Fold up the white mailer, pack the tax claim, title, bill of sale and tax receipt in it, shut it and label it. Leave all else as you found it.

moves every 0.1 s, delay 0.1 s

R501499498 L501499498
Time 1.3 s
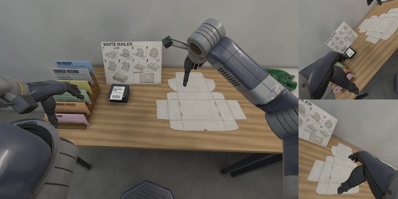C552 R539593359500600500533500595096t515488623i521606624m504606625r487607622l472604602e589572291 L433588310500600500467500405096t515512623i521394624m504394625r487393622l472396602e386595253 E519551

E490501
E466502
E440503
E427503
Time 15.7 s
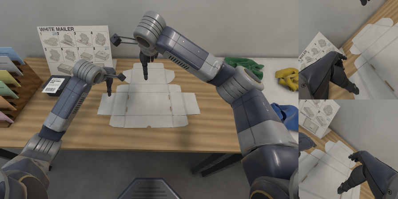C553 R494592365500600500500500600096t515488623i521606624m504606625r487607622l472604602e564571317 L451620367494599512491512401072t515512623i515395624m506457575r490461570l478461561e409613283 E500552

Ri498500500m500480498r500487501l500497502 Lr500500498l500500499
Ri496500500m501453483r500460494l502476507 Lr500500499
Ri495500500m502445459r502440468l506444494 Lr500500499
Rm502462455r503451451l507440465
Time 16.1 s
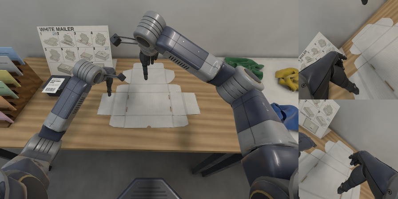C553 R494592365500600500500500600084t515488623i518605624m505569615r487576619l473587609e564571317 L451620367494599512491512401072t515512623i515394624m506457574r490460567l479461560e409613283 E500552

Ri498500500m501486469r503477455l504464454
Rl501493468
Rm500500496r500500492l500501486
R501500499t500501500i500498500r500501497l501501495 Lt500498500i500501500
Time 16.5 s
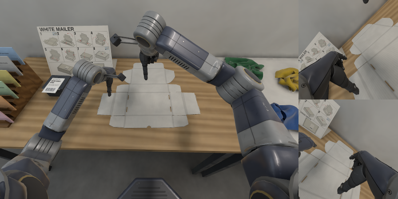C553 R494592365500600500500500600072t515488623i515605624m506544575r490540568l478539562e564571317 L451620367494599512491512401072t515512623i515394624m506457574r490460566l478461560e409613283 E500552

R514508502499499500500t500502501i500498501 L492509507493501499500t500490502i500509502
R533521506498497500500t500515503i500486503m500500498r500500497l500500498 L480523519484504498500t500487501i500512501
R548531509497496500500t500509501i500492501m500500499r500500499l500500499 L478536523482505497500t500487499i500515496
R554535510496495500500t500509502i500491502l500500499e542524479 L482544519486504497500t500489494i500512492
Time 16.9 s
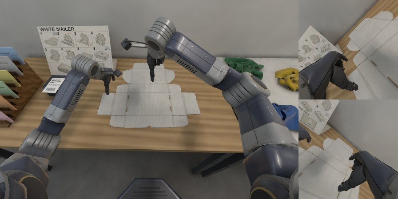C553 R507601368501600497496503600055t515498625i515594626m506544573r490540565l479539559e575578313 L444629373497600494487493401051t515499624i515409624m506457574r490460566l478461560e408609288 E500552

R556536510496495500500t500497499i500503499e540522476 L489544511492503499500t500489487i500512484
R556536510497495500500t500503499i500496499m500500501r500500501l500500501e535522474 L495538503497501500500t501488490i500505497
R556536510497495500500t500506496i500493493l500500501e529521474 L499526499t500501499i500499499
R556536510496495500500t500510492i500490490e524517476 L500511498t500498495i500502495
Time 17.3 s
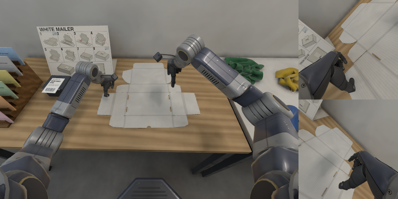C553 R528615372501600492489508599052t515500625i516591626m506544574r490540566l479539560e587586305 L441645376498599485484485402033t516486613i515419615m506457574r490460566l478461560e410610288 E500552

R554538510496496499500t500512485i500490484 Lt499495496i500506498m500500499r500500499l500500499
R550542510497496499500t501512493i500495500m500500499r500500499l500500499 Lt499500497i499499499m500499500l501500500
R535546506498497500500t499499499i499501499m501500500r499500500 Lt499500500i500501499
R517548502t500501495i500499495m500500501 Lt500494499i501507496m500500498r500499498l500500498
